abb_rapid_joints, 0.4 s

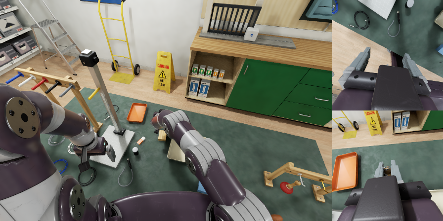R joints -25 81 7 58 68 -32 -41, 687 -12 109, 79 -17 -59, -21 -98 0, 21. L joints 15 1 11 138 0 30 -15, 288 253 315, 0 0 -100, 0 -100 0, 94. Torso joints 806. Base. Camera 22 -2 900, 66 -3 -75, -4 -100 0
T_ROB_R: MoveAbsJ [-25.4,80.6,7.5,57.6,68.5,-31.9,-40.5], vmax, fine, tool0;
T_ROB_R: g_MoveTo 21.0;
T_ROB_L: MoveAbsJ [15.5,1.3,10.5,138.4,-0.5,29.9,-15.0], vmax, fine, tool0;
T_ROB_L: g_MoveTo 94.0;
Set_torso [806.2];
Set_base [0.0,0.0,0.0];

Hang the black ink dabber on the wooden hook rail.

T_ROB_R: MoveAbsJ [-25.5,74.1,8.0,62.9,69.9,-31.7,-42.0], vmax, fine, tool0;
T_ROB_R: g_MoveTo 0.2;
